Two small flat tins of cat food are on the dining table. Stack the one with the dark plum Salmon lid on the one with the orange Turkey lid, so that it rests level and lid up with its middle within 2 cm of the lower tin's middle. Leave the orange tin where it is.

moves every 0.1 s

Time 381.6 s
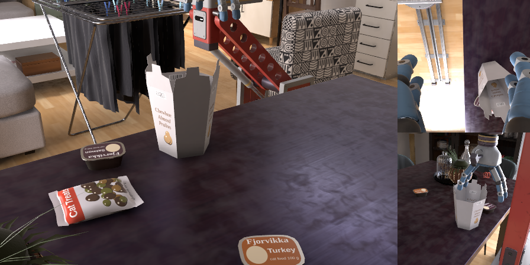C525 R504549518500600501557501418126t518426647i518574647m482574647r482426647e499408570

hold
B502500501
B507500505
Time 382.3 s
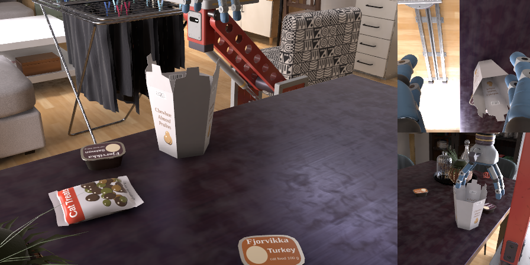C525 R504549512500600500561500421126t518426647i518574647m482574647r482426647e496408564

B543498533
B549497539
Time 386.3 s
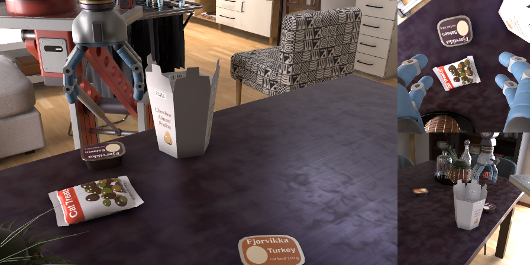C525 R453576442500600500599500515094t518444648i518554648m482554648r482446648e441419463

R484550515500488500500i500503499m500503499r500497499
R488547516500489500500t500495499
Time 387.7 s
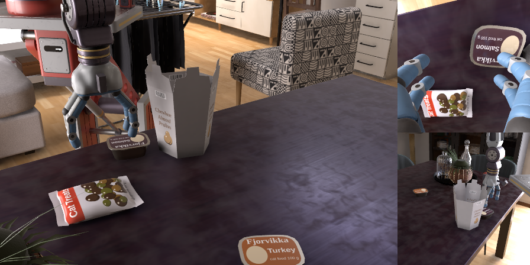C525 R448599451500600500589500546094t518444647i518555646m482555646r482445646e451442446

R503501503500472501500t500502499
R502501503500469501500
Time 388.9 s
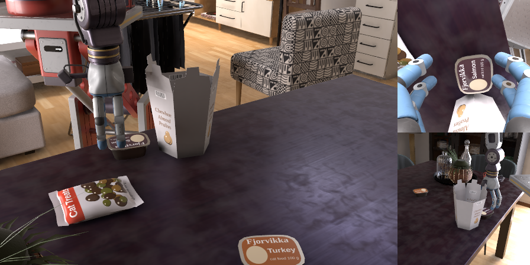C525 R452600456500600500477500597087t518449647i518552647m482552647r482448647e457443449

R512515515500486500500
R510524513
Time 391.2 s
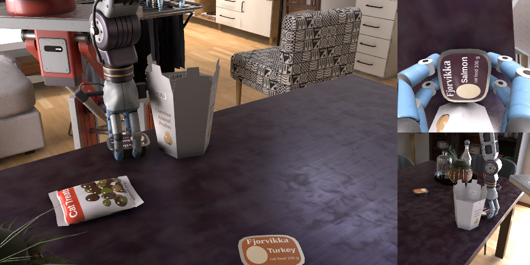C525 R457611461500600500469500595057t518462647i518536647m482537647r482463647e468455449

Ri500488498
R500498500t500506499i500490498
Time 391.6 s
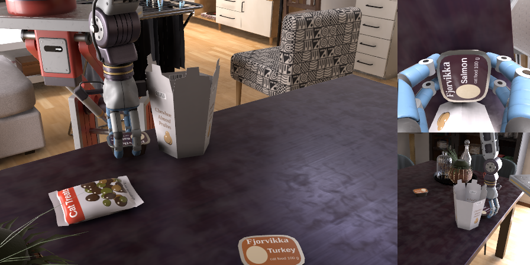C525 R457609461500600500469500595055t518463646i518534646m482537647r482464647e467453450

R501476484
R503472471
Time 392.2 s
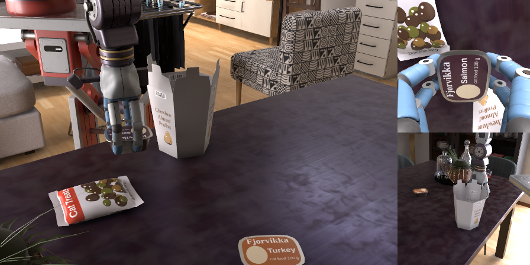C525 R462596439500600500469500595055t519463646i518534646m482537647r482464647e455440450

R523494460
R529495459499502500500
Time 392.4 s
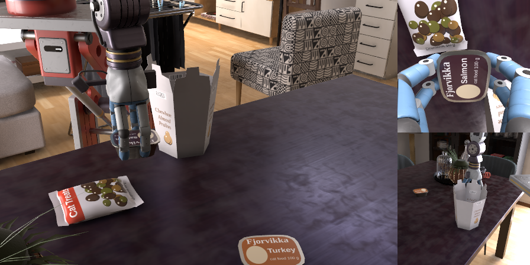C525 R467595430500600500469500595055t519463646i518534646m482537647r482464647e454440449

R535498459499503500500
R539499460499504500500
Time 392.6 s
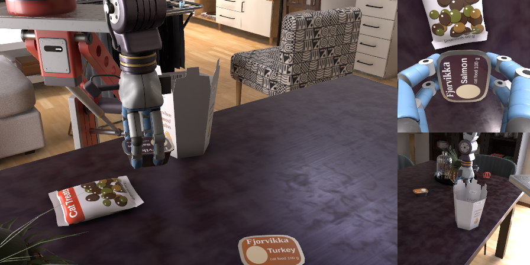C525 R474595422500600499472500596055t519463646i518534646m482537647r482464647e455442448

R541500461500505500500
R542500462500505500500
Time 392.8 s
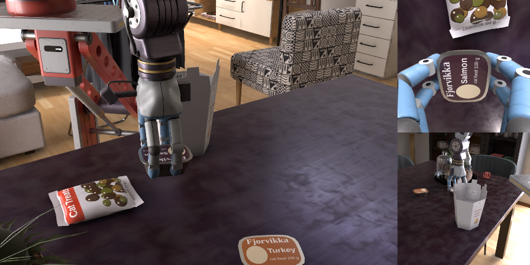C525 R480595416499600500474500597055t519463646i518534646m482537647r482464647e458446448

R542500462500505499500
R541500462499505499500
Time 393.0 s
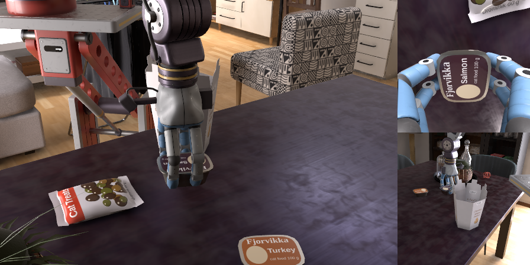C525 R491595406500600500479500598055t519463646i518534646m482537647r482464647e461450446

R541500462499506499500
R541500462500506500500
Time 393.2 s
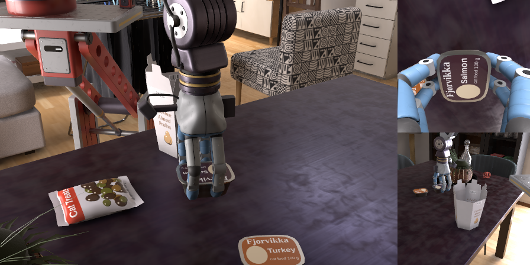C525 R499595398500600499483500599055t519463646i518534646m482537647r482464647e463456445

R541500461500505500500
R541500461499505499500
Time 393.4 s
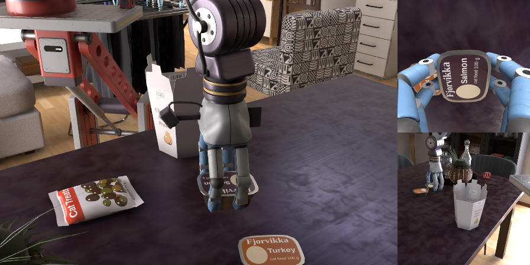C525 R508595390499600500486500599055t519463646i518534646m482537647r482464647e466463443

R540500462499505499500
R538500465500504499500
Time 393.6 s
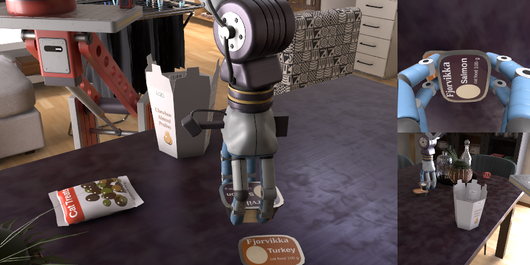C525 R516595383499600500490500599055t519463646i518534646m482537647r482464647e468472442

R533500470500503500500
R524499478
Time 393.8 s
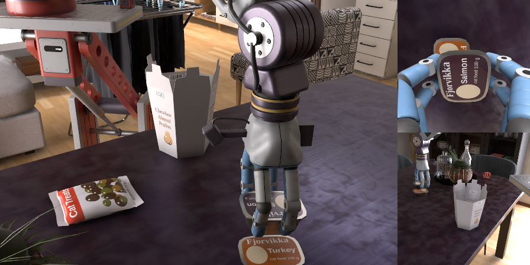C525 R522595377499600500492500600055t519463646i518534646m482537647r482464647e470483440

R515499486
R507499493499500499500
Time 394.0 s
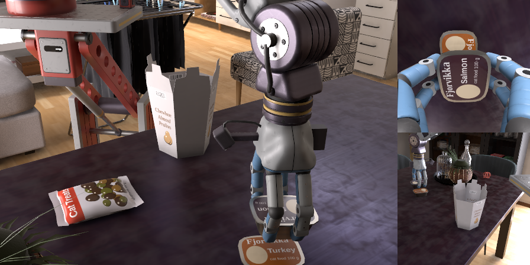C525 R524595375499600500492500600055t519463646i518534646m482537647r482464647e471489440

hold
hold
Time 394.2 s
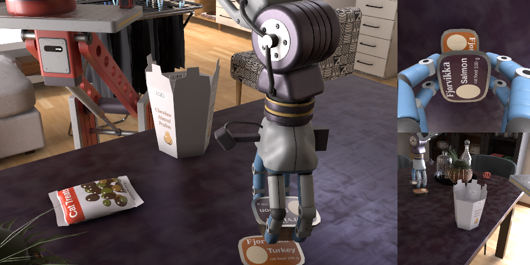C525 R524595375500600500492500600055t519463646i518534646m482537647r482464647e471490440

hold
R496504497500501500500
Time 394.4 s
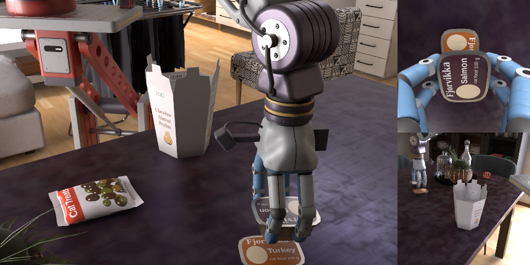C525 R524595375500600500492500600055t519463646i518534646m482537647r482464647e471490440

R491508495
R489515494500501500500
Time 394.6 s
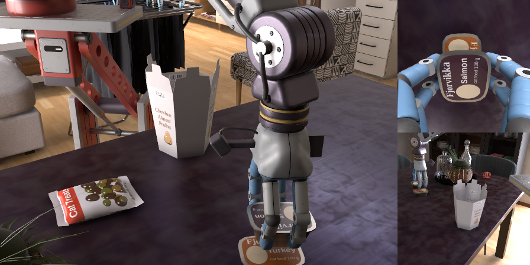C525 R522597373500600500493500600055t519463646i518534646m482537647r482464647e470491439

R491518495500501500500
R494518497500501500500
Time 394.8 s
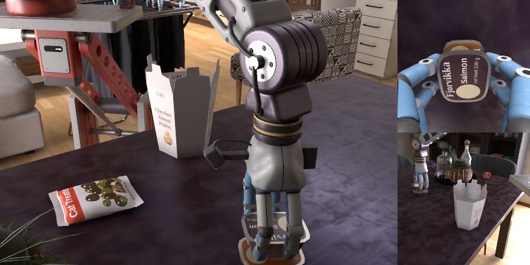C525 R521602372499600500494500600055t519463646i518534646m482537647r482464647e470493438

R497512499
R500506500
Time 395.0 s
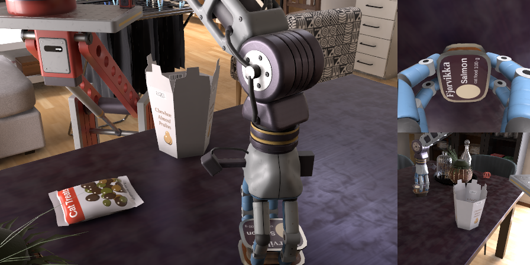C525 R520604372500600500494500600055t519463646i518534646m482537647r482464646e469495438

hold
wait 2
R500501500t500503500i500496500m500494500r500506500
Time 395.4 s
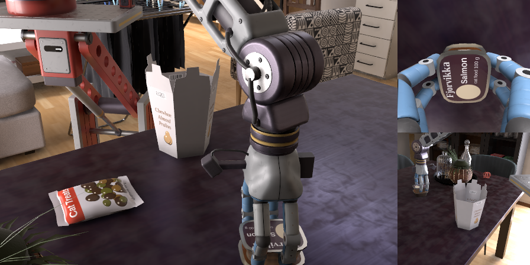C525 R520604372500600500494500600055t519463646i518534646m482536647r482464646e469496438

Rt500501500i500499500m500499500r500501500
Rt500499500i500501500m500501500r500499500
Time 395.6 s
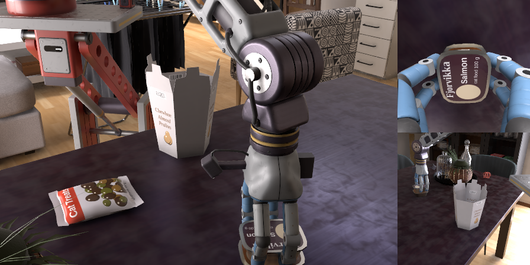C525 R520604372500600500494500600056t519463646i518535646m482537647r482464647e469496438

hold
Rt500499500i500501500m500501500r500499500
Rt500499500i500501500m500501500r500499500
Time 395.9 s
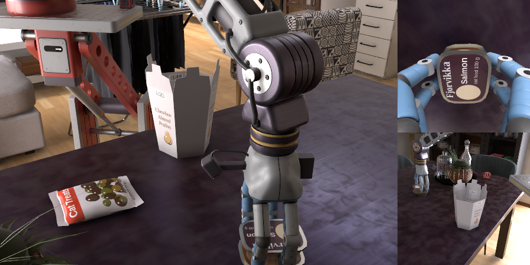C525 R520604372500600500494500600059t519461646i518536646m482538647r482462647e469496438

Rt500495500i500505500m500505500r500495500
Rt500491500i500510500m500508500r500492500
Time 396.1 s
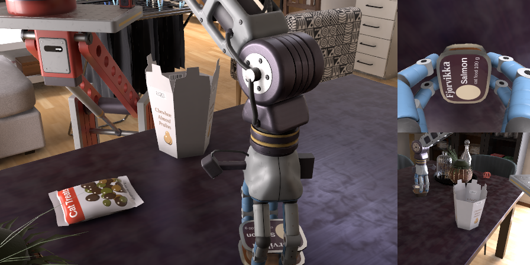C525 R520604372500600500494500600064t519459646i518539646m482541647r482460647e469496438

Rt500489500i500512500m500510500r500489500
Rt500491500i500512500m500510500r500490500
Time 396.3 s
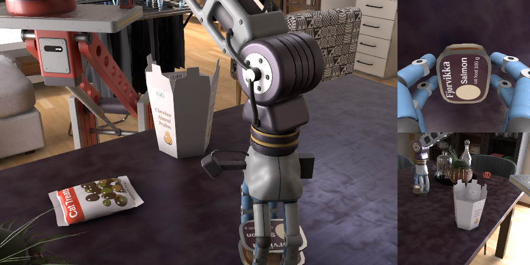C525 R520604372500600500494500600079t519451647i518546647m482547647r482453647e469496438

Rr500493500
Ri500504500
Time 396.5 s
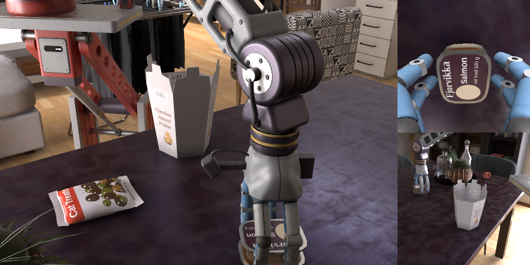C525 R520604372500600500494500600088t519448647i518552647m482552647r482449647e469496438

hold
hold
R500495500
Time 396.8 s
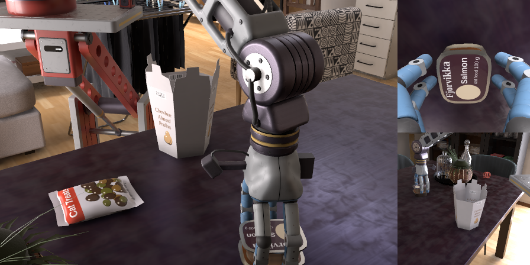C525 R520604372500600500494500600088t519448647i518552647m482552647r482449647e469496438

R500487500
R496479505
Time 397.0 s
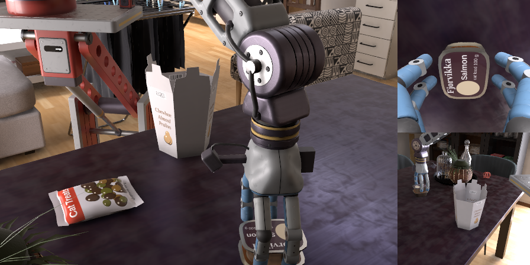C525 R520601372500600499494500600088t519448647i518552647m482552647r482449647e469494438

R490474513
R481476525
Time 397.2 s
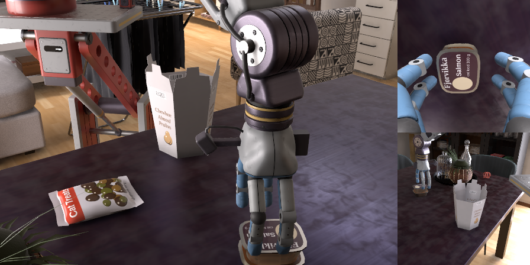C525 R518595376500600499494501600088t519448647i518552647m482552647r482449647e469485439

R471485536
R466494543
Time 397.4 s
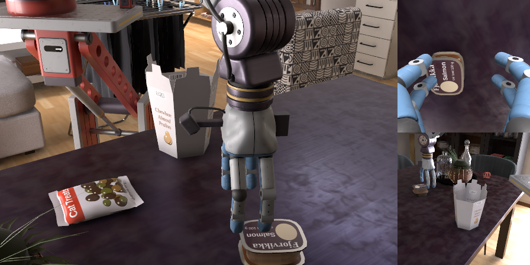C525 R511593384500600499494501600088t519448647i518552647m482552647r482449647e467472441

R466497543
R471498536
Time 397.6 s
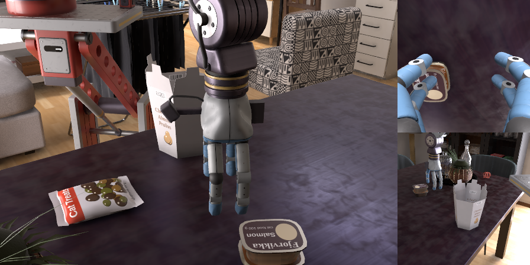C525 R505592392500600499494501600088t519448647i518552647m482552647r482449647e465462443

R479498526
R487499516
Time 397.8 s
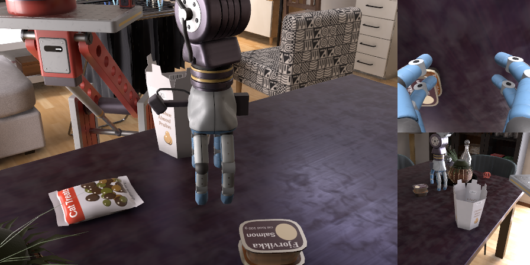C525 R501592397500600499494501600088t519448647i518552647m482552647r482449647e464457445

hold
hold
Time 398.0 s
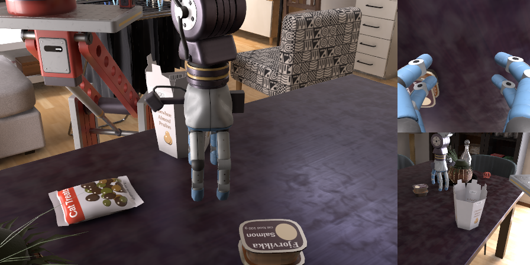C525 R500592398500600499494501600088t519448647i518552647m482552647r482448647e463456445

hold
R500501500
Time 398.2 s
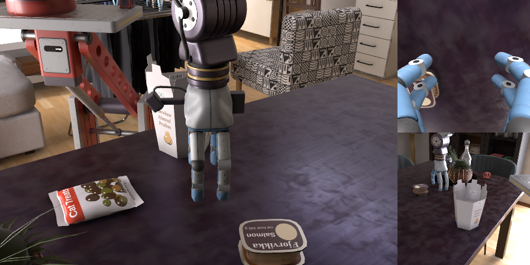C525 R500592398500600500494500600088t519448647i518552647m482552647r482448647e463456445

hold
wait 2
R500501500
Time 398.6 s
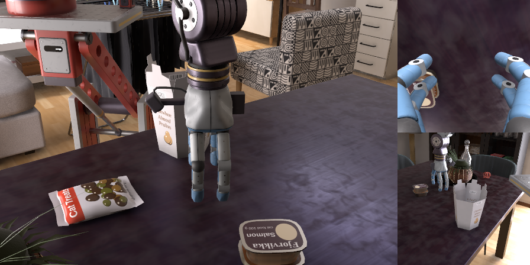C525 R500592398500600500494500600088t519448647i518552647m482552647r482449647e464456445

hold
hold
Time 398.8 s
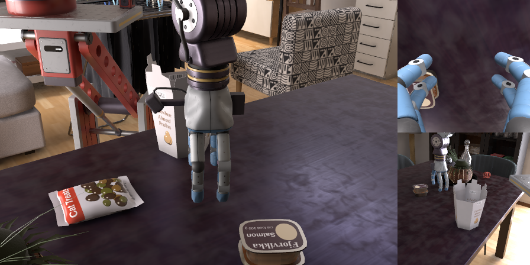C525 R500592398500600500494500600088t519448647i518552647m482552647r482449647e464456445

hold
hold
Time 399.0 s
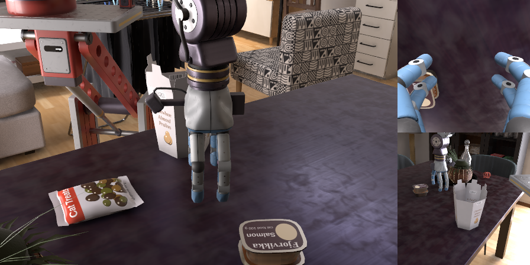C525 R500592398500600500494500600088t519448647i518552647m482552647r482448647e464456445

hold
hold
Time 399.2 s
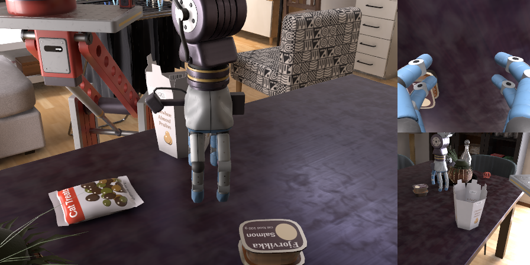C525 R500592398500600500494500600088t519448647i518552647m482552647r482449647e464456445

hold
hold
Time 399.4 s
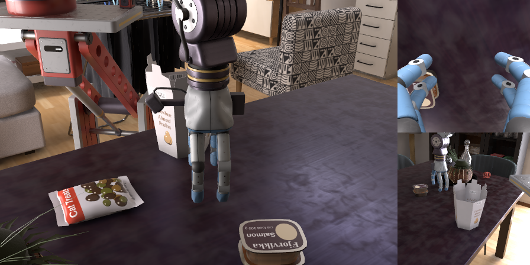C525 R500592398500600500494500600088t519448647i518552647m482552647r482448647e464456445

done
